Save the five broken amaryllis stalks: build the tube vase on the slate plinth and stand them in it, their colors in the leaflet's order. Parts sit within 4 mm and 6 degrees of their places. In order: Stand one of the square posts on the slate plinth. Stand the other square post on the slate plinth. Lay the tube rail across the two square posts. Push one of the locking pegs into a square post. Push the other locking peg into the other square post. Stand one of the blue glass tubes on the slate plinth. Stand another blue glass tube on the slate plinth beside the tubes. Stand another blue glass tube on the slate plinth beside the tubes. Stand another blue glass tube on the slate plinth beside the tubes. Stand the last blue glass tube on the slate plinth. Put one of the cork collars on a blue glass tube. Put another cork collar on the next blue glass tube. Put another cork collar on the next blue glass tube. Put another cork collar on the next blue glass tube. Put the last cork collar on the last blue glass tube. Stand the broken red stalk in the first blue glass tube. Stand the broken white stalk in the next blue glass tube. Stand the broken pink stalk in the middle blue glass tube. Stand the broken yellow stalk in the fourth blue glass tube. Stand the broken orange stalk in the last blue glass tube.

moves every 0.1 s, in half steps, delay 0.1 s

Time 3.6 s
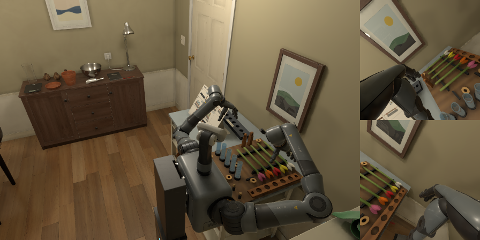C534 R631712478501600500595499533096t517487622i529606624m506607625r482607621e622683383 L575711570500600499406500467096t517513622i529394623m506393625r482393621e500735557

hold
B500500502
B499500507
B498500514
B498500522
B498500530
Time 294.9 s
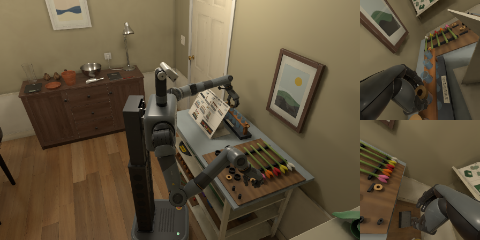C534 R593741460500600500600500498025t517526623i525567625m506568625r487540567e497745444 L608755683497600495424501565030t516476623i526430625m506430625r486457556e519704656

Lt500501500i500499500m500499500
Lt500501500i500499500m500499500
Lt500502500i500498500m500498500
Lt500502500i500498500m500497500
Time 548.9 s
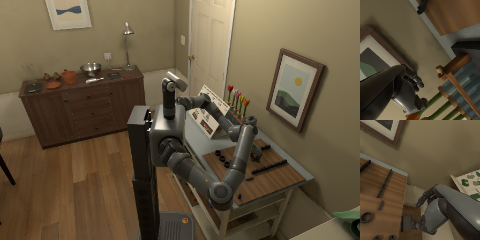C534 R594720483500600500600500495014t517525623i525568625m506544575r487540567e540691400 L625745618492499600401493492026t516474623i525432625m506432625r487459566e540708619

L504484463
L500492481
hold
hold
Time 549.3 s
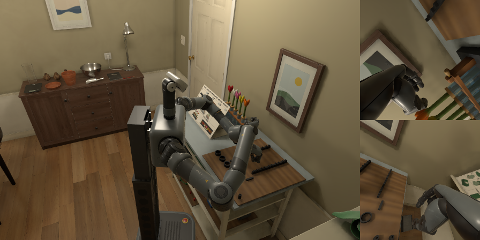C534 R594720482500600500600500495014t517525623i525568625m506544575r487540567e540690400 L626742611492498600401493492026t516474623i525432625m506432625r487459566e543709616

hold
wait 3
L501500498
hold
L501500498
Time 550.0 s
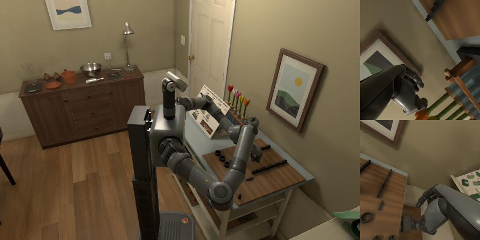C534 R594720482500600500600500495014t517525623i525568625m506544575r487540567e540691400 L626742611492498600401493492026t516474623i525432625m506432625r487459566e543709616

hold
hold
hold
hold
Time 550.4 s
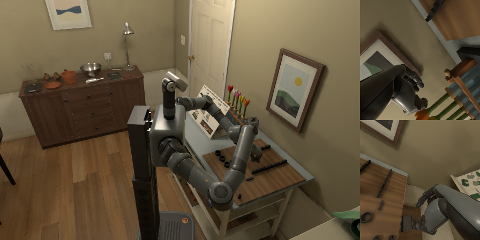C534 R594720482500600500600500495014t517525623i525568625m506544575r487540567e540691400 L626742611492498600401493492026t516474623i525432625m506432625r487459566e543709616

hold
hold
hold
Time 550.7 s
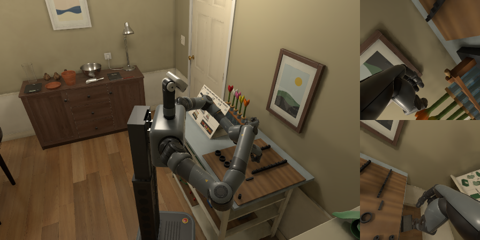C534 R594720482500600500600500495014t517525623i525568625m506544575r487540567e540691400 L626742611492498600401493492026t516474623i525432625m506432625r487459566e543709616

hold
hold
hold
hold
hold
hold
hold
hold
L499500502
hold
hold
hold
L499500497
done
